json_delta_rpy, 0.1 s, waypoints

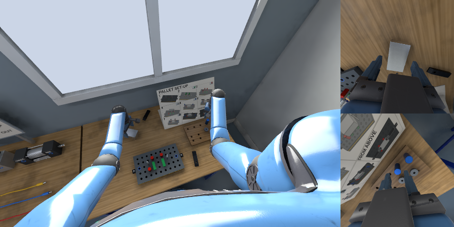R 535 -423 104, 0 0 -100, -59 -80 0, 37. L 603 133 70, 0 0 -100, 87 -50 0, 81. Base. Camera 100 -20 901, 55 -16 -82, -27 -96 0

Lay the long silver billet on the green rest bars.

{"right": {"position": {"x": 0.4, "y": -0.1, "z": 0.0}, "rotation": {"roll": 0.0, "pitch": -0.2, "yaw": 0.1}}, "left": {"position": {"x": -0.1, "y": 0.0, "z": -22.9}, "rotation": {"roll": 0.0, "pitch": 0.1, "yaw": 0.0}}, "base": {"forward": -0.2, "left": -0.4, "turn_left": 0.0}}
